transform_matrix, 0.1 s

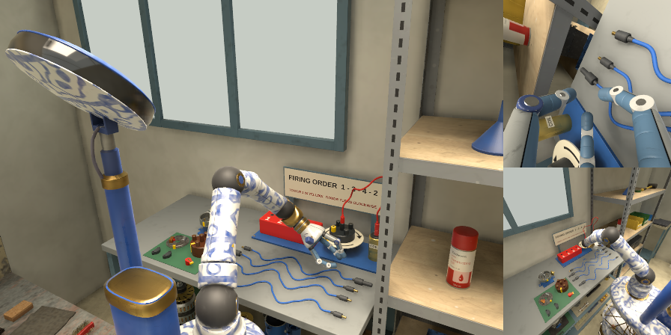R 552 -135 80, 4 -80 -60, 9 60 -80, 36, tips 0 -25 147, 23 13 146, -22 13 146. Base. Camera -582 -553 879, 78 52 -36, 53 -84 -5
matrix: -0.996 0.086 0.040 0.552 0.019 0.598 -0.801 -0.135 -0.093 -0.797 -0.597 0.080; gripper: 0.036; thumb: 0.000 -0.025 0.147; index: 0.023 0.013 0.146; middle: -0.022 0.013 0.146
base: 0.000 0.000 0.000

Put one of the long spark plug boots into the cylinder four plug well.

matrix: -1.000 -0.008 0.019 0.546 -0.020 0.569 -0.822 -0.147 -0.005 -0.822 -0.569 0.062; thumb: 0.000 -0.026 0.147; index: 0.022 0.012 0.146
